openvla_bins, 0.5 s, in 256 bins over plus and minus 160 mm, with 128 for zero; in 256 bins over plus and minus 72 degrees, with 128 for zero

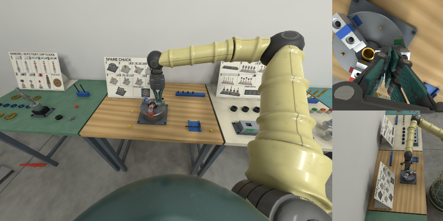R -49 -79 699, 0 71 71, 99 -8 8, 3. Base. Head -15 45. Camera 1426, 0 -71 -71

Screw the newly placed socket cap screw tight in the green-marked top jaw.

128 128 128 128 87 87 41 128 128 128 128 128
